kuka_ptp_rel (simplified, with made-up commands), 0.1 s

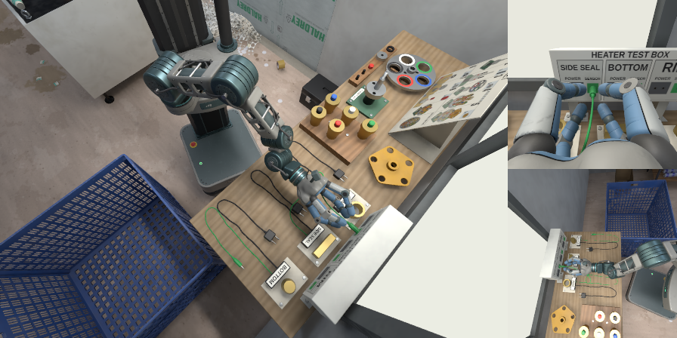R joints 41 -79 61 91 33 -55 164, 775 202 139, 94 34 -4, 22 -67 -71, 36, tips 0 -27 157, 28 0 157, 0 27 157, -28 0 157. Torso joints 567. Base. Camera 798 -79 834, -36 14 -92, 41 91 -2

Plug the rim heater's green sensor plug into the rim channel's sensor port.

PTP_REL {A1 0.66, A2 -1.03, A3 -1.20, A4 1.20, A5 0.54, A6 0.20, A7 0.45}
GRIP(36.4)
